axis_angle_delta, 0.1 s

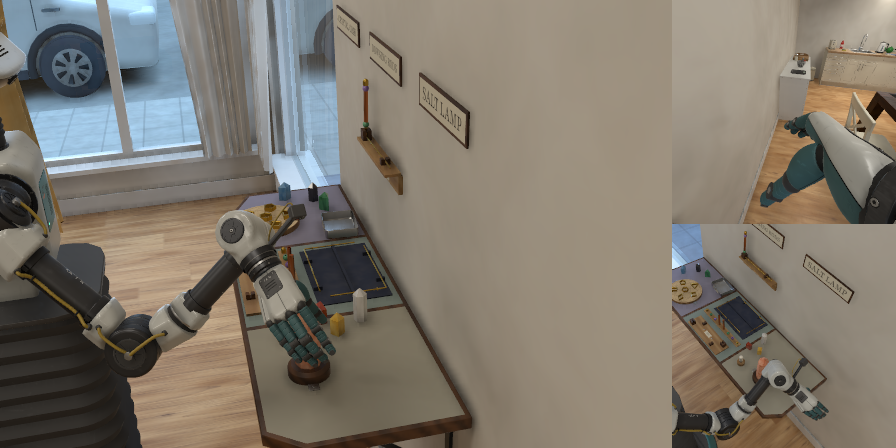R 545 -469 327, 56 -16 -81, -12 -99 11, 96, tips 15 -12 123, 21 106 124, 4 106 125, -13 107 122, -28 104 102. Base. Camera 371 -1504 1049, 17 88 -44, 98 -21 -4

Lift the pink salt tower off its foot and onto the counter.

position: 0.3 1.8 -3.2; rotation: 0.95 0.27 -0.16 9.5; index: 0.0 0.0 0.0; middle: 0.0 0.0 0.0; ring: 0.0 0.0 0.0
